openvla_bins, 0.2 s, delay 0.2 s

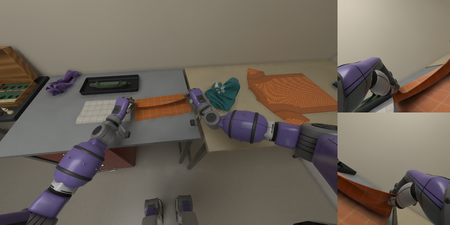R 106 -94 645, -27 -17 95, -19 -96 -22, 0, tips 18 40 125, 25 50 126, 5 42 122, -10 43 56. L -186 -47 607, 25 -20 95, -8 97 22, 0, tips 11 -42 124, 21 -45 124, 6 -51 127, -10 -43 55. Base. Head -5 55. Camera 1340, 0 -57 -82

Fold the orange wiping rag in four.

129 135 130 128 128 128 0 128 128 128 128 128 128 128 128 128 128 128 128 128 137 130 128 128 128 0 128 128 128 128 128 128 128 128 128 128 128 128 128 128 128 128 128
